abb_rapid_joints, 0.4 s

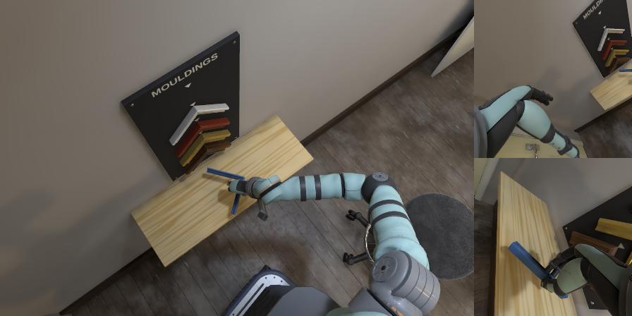R joints 23 50 -45 101 42 -58 41, 457 -246 71, 8 -14 -99, 91 42 1, 10, tips 13 27 104, 18 50 105, 4 51 105. L joints 125 84 -56 123 -115 130 -155, 283 193 638, 0 0 -100, -100 0 0, 81, tips 13 10 103, 18 -89 104, 3 -89 105. Torso joints 371. Base. Camera 267 -30 1235, 22 -24 -95, -75 -66 0
T_ROB_R: MoveAbsJ [22.6,49.8,-44.6,101.2,41.7,-58.0,41.1], vmax, fine, tool0;
T_ROB_R: g_MoveTo 10.2;
T_ROB_R: Set_thumb [12.7,27.3,104.1];
T_ROB_R: Set_index [18.4,49.5,105.2];
T_ROB_R: Set_middle [3.7,50.6,104.7];
T_ROB_L: MoveAbsJ [124.6,84.3,-56.2,122.9,-114.9,130.5,-155.3], vmax, fine, tool0;
T_ROB_L: g_MoveTo 80.6;
T_ROB_L: Set_thumb [12.7,10.3,103.3];
T_ROB_L: Set_index [17.8,-89.0,104.3];
T_ROB_L: Set_middle [3.4,-89.5,105.3];
Set_torso [370.8];
Set_base [0.0,0.0,0.0];

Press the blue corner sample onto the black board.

T_ROB_R: MoveAbsJ [27.0,55.1,-46.2,112.1,41.7,-68.2,36.3], vmax, fine, tool0;
T_ROB_R: g_MoveTo 0.0;
T_ROB_R: Set_thumb [14.1,42.0,99.2];
T_ROB_R: Set_index [17.4,39.2,101.2];
T_ROB_R: Set_middle [3.8,46.1,102.7];
Set_base [0.0,0.1,0.0];
